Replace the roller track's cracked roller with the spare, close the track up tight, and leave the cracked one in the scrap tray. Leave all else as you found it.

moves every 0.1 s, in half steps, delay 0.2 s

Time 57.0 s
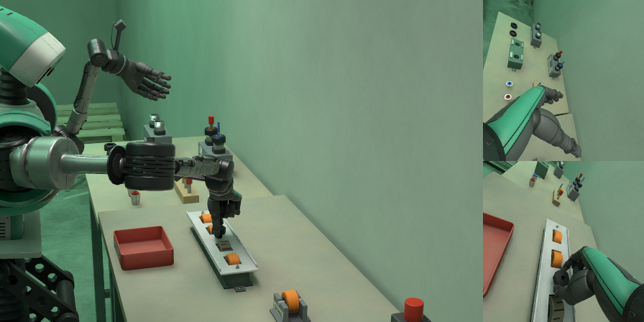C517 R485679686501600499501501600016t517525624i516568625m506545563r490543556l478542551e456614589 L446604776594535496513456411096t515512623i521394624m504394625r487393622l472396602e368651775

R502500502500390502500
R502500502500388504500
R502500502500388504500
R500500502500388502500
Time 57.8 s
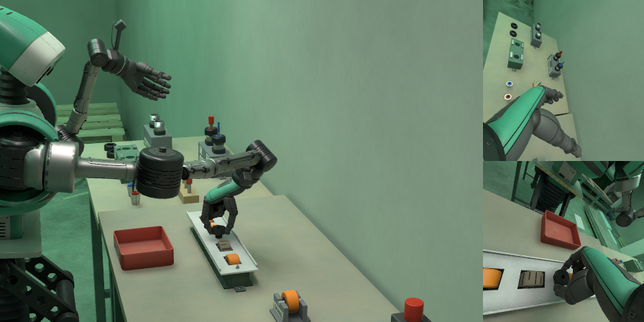C517 R486679686501600501400501501015t516527624i516569625m506545563r490543556l478542551e453621635 L446604776594535497513457411096t515512623i521394624m504394625r487393622l472396602e368651775

R498498502498480500500t501500500i500501500
Rt500499500
Rt500499500i500501500
Rt499498500i500501500
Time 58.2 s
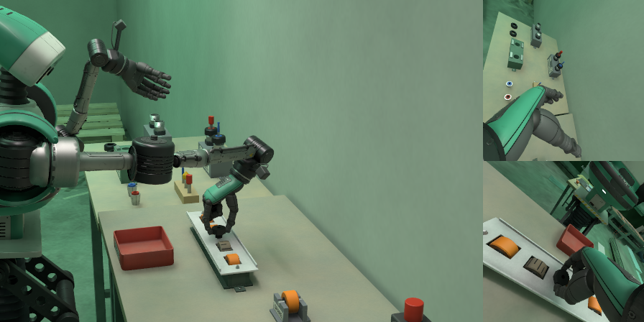C517 R486679686501600500404501472017t517526624i515571625m506545563r490543556l478542551e450620641 L446605776594535496513456411096t515512623i521394624m504394625r487393622l472396602e368651775

Rt499497500i500503500
Rt499493500i500505500m500499505r500500503l500499501
Ri500503500m500500506r500498506l501498505
Rt499496500m500500506r500499504l500499504
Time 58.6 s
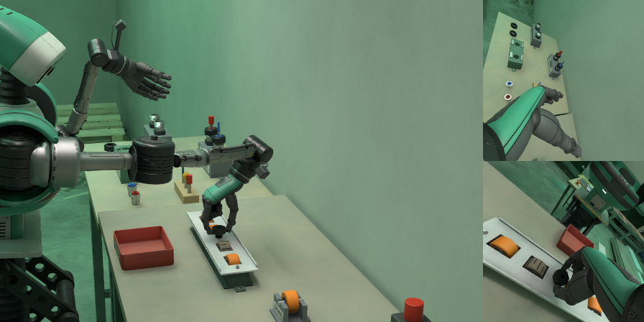C517 R486679687500600500404500472021t516523624i515574625m506545563r490543556l478542551e450620642 L446605776594535496513456411096t515512623i521394624m504394625r487393622l472396602e368651775

Rm500500506r500498505l500499503
Rm500499505r500499504l500500502
R500498500r500498503
R500496500500528500500r500500502l501500502e516496471
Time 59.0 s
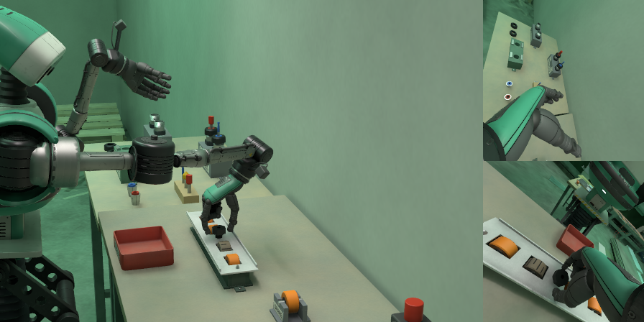C517 R486679687500600500404500472027t515518624i515576625m506544572r490541562l478540555e450620642 L446605776594535496513456411096t515512623i521394624m504394625r487393622l472396602e368651775

R500498500500572500500m500500501r500500502
R502500496500602500500l500500502e543506377
R502500496502614500500
R500498498502614500500
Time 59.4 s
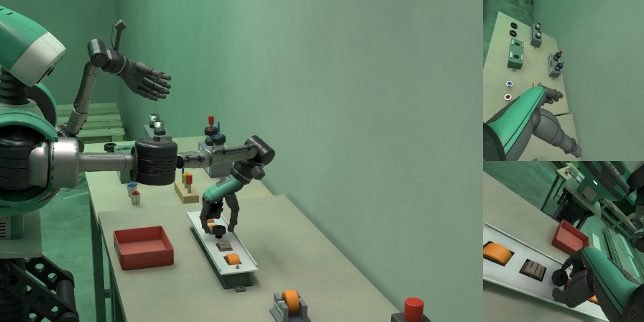C517 R486679687501600499400501505027t515518624i515576625m506543574r490540566l479540558e456621628 L446605776594535496513456411096t515512623i521394624m504394625r487393622l472396602e369651775

R498496500502614502500l501500501e505502366
R498498500502614502500
R500498498502614500500l501499501
R498498500502606500500e486468411
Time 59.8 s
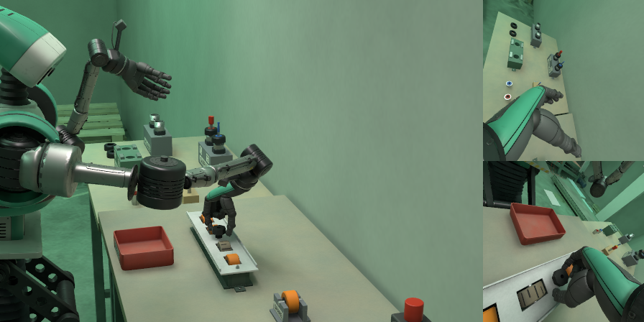C517 R486679687500600499436501577027t515518624i515576625m506543574r490540566l479540559e458621600 L446604776594535496513456411096t515512623i521394624m504394625r487393622l472396602e369651775

R498498500502594498500
R500498500502584498500e493446463
R500500500502578500500
R498498500502572500500e498450498
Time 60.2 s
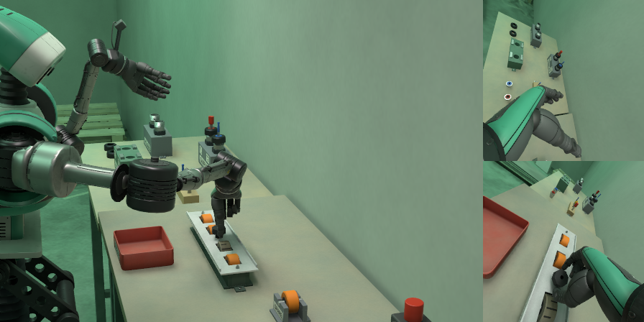C517 R486679686500600499505501600027t515518624i515576625m506543574r490540566l479539560e455613587 L446604776594535496513456411096t515512623i521394624m504394625r487393622l472396602e369651775

R498500500500570500500
R500498500500576500500
R500500500500588500500
R500498502500596498500e513504547
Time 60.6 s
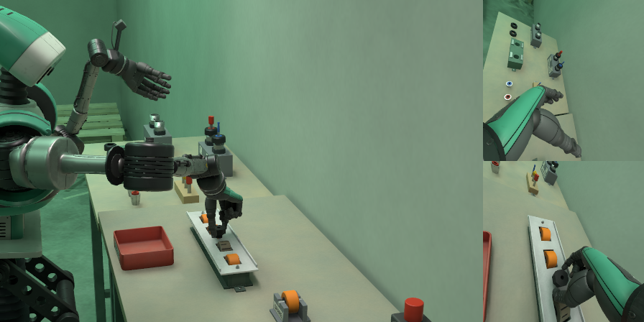C517 R485679686500600499555501584027t515518624i515576625m506543574r490540566l479539560e455606587 L446605776594535496513456411096t515512623i521394624m504394625r487393622l472396602e368651775

R502498502500604498500
R502498502500610500500e514508583
R500498502500614500500
R498500500498614500500e505518605
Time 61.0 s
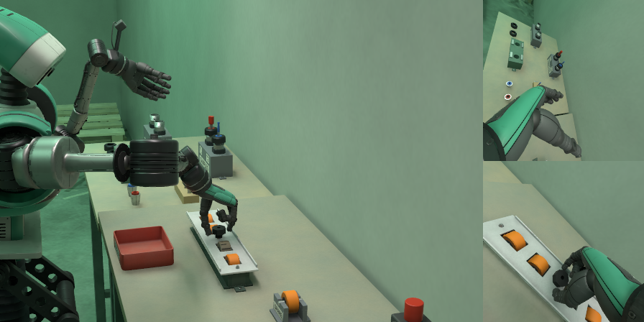C517 R486679686500600501596500528027t515518624i515576625m506543574r490540566l479539560e458607599 L446605776594535496513456411096t515512623i521394624m504394625r487393622l472396602e369651776

R496500500498614500500
R498498502498614500500
R498500500498614502500e484530591
R496502500498606504500t500503500i500496500e480510585
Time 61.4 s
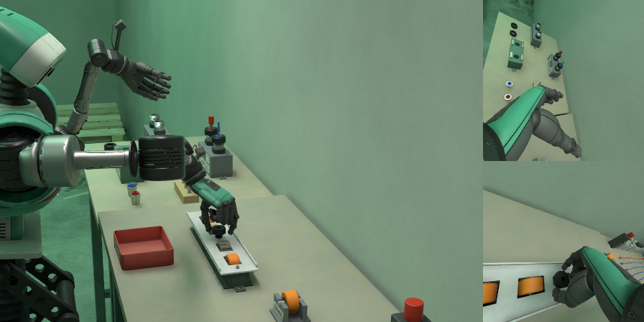C517 R486679687501600501585500448027t515518624i515576625m506543574r490540566l479539560e458613619 L446605776594535497513456411096t515512623i521394624m504394625r487393622l472396602e369651776

R496500500498584502500t500509500i500491500e481496565
R498500500498558500500t500502500i500498500e487494545
R500498500500530500500t500508499i500493499m500500499r500500498l500500499
Rt501513497i502486496m500500497r500500497l500500497
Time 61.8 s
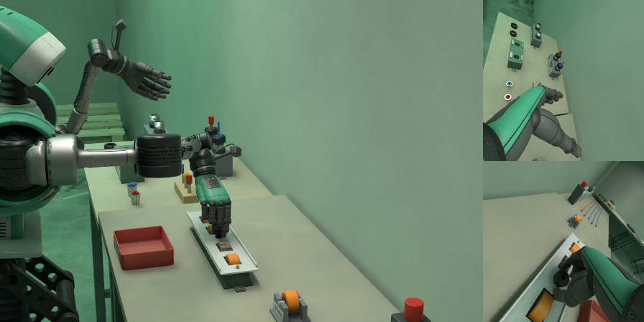C517 R486679687500600500533500405019t515523624i515571626m506543574r490540566l479539560e454613633 L446605776594535497513456411096t515512623i521394624m504394625r487393622l472396602e369651775

Rt502521495i503478494r500500497l501500497
Rm500500497r500500497
Rt502519494i502480494m500500497r500500497l501501497
Rm500500497r500500497
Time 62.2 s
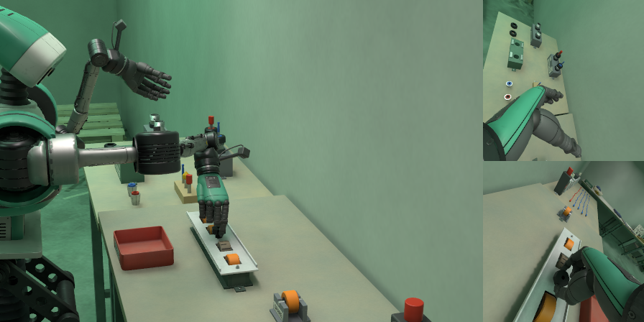C517 R486679687500600500525500403015t515526624i516569625m506543571r490540563l479539557e454614634 L446605776594535496513456411096t515512623i521394624m504394625r487393622l472396602e369651776

Rm500500497r500500497l500500498
Rm500500497r500501497l500500498
R500496500
Rm500500497r500501498l500501498
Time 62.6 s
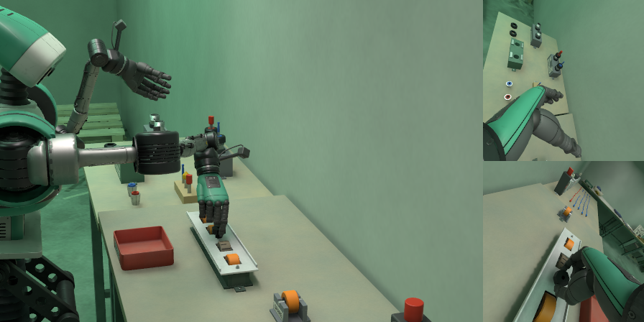C517 R486679687500600500525500403015t515526624i515569625m506543568r490540560l479539554e454614633 L446605776594535496513456411096t515512623i521394624m504394625r487393622l472396602e369651775

hold
Rm500501498r500501498
R500498500500468500500
R500498500500424500500m500501499r499501499l500501499e515472457
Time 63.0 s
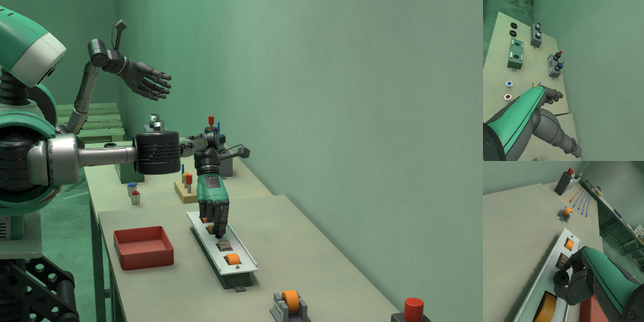C517 R486679687500600500525500403015t515526624i515569625m506543564r490541557l479540552e454614633 L446605776594535496513456411096t515512623i521394624m504394625r487393622l472396602e369651776

R500498500500396500500
R500498500500388500500e515460425
R502498500502388500500
R502498498502388500500e506468410
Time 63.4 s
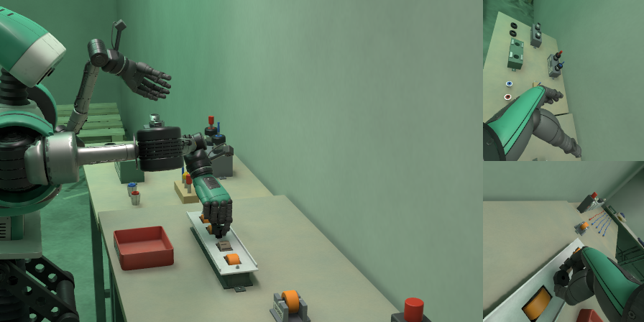C517 R486679687500600500573500432016t515526624i515569625m506545563r490542556l478541551e457607621 L446605776594535496513456411096t515512623i521394624m504394625r487393622l472396602e369651776

R502498498500388500500
R502498500500388500500t501521494r500501499e495482405
R502498500500388502500
R504500498502388502500e486490419
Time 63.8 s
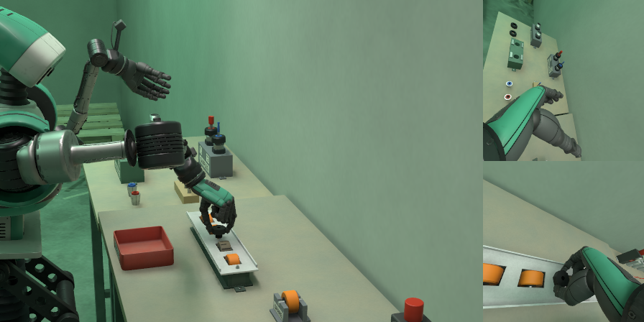C517 R485679687500600500600500508016t516525624i515568625m506545563r490542556l478541551e458602602 L446605776594535496513456411096t515512623i521394624m504394625r487393622l472396602e369651776

R504500498502402502500
R504500498502420500500e490480471
R504500500502432500500
R504500500502436502500
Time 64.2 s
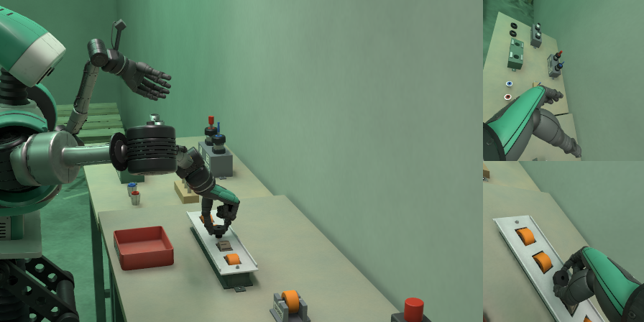C517 R485679687500600499567501574016t516525624i515568625m506545563r490543556l478541551e455599590 L446604776594535496513457411096t515512623i521394624m504394625r487393622l472396602e369651775

R506500500502438502500t499520494
R506498500502438502500e505562488
R504500502500436502500e505586492
R504500502500424502500e503600510
